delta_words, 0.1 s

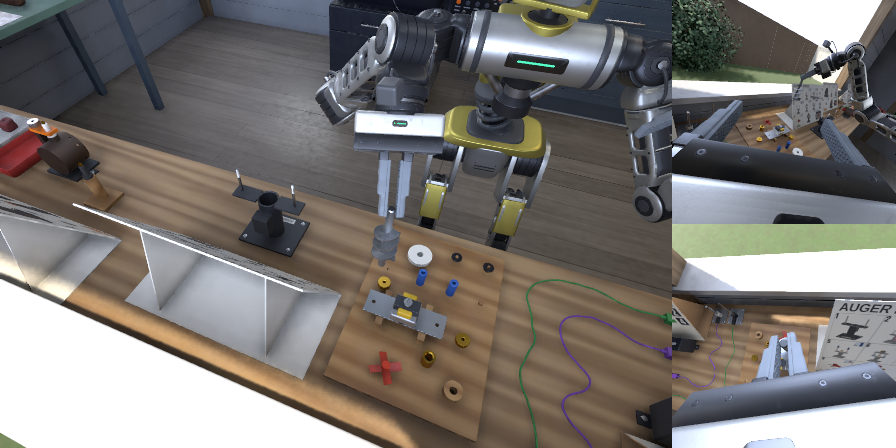R 74 370 333, -6 74 -67, -100 0 8, 11. L 499 352 418, -91 7 -40, -41 -10 91, 110. Base. Camera 716, 0 77 64, 100 0 0

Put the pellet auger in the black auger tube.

R left 37 up 7 away 39 tipaway 0 close 11 L right 0 B500500500
